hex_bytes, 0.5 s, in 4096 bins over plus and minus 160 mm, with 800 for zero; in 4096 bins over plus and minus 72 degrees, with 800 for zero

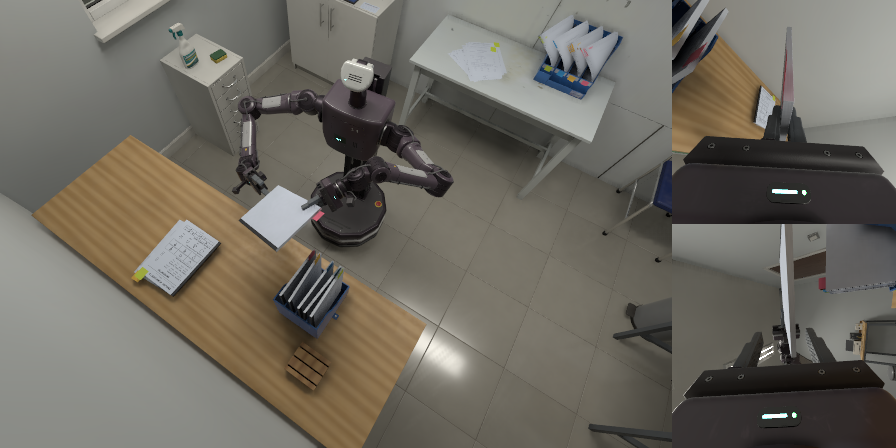R -244 1173 741, 55 -46 -70, 38 88 -27, 61. L -69 1048 585, -86 28 -43, -42 -86 30, 9. Base. Camera 2256, 3 89 45, 100 -3 0

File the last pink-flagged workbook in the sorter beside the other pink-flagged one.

AE8A6B3D57CFA9A692717B819F073894C8F2A87FFF800800800
